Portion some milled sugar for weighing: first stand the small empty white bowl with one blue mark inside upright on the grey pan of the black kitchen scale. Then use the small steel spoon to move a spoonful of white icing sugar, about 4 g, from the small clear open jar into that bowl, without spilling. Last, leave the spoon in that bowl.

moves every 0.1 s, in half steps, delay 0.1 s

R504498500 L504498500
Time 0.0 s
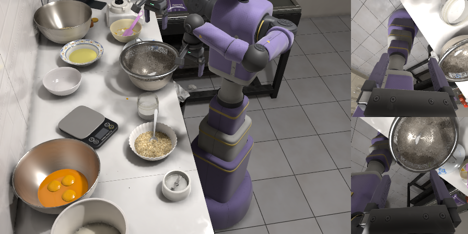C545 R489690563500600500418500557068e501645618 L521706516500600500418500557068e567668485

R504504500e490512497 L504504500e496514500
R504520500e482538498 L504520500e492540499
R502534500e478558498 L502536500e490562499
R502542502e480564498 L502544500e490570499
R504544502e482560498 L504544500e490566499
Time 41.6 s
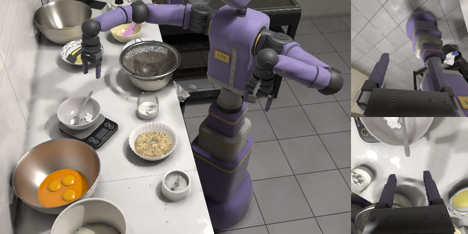C545 R429726534492598484411500545046e473686581 L575714482500600500418500557068e628685481

R514466522
R509480513
hold
hold
hold
hold
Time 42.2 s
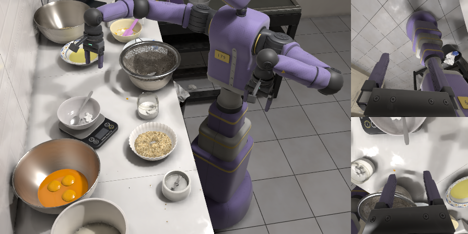C545 R431719538492598484411500545046e473684586 L575714482500600500418500557068e628685481

hold
R504498500
hold
hold
R502498500
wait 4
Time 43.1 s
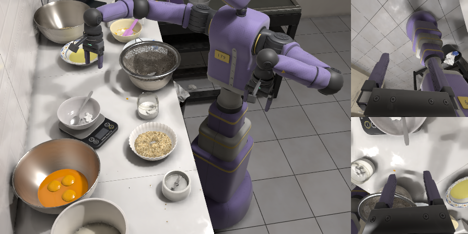C545 R431719538492598484411500545046e473684586 L575714482500600500418500557068e628685481

hold
hold
hold
hold
hold
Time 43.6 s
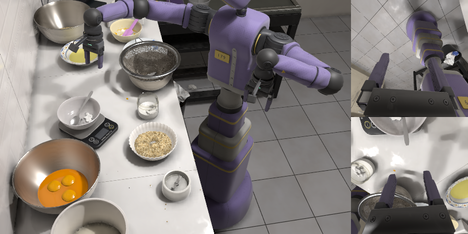C545 R431719538492598484411500545046e473684586 L575714482500600500418500557068e628685481

done
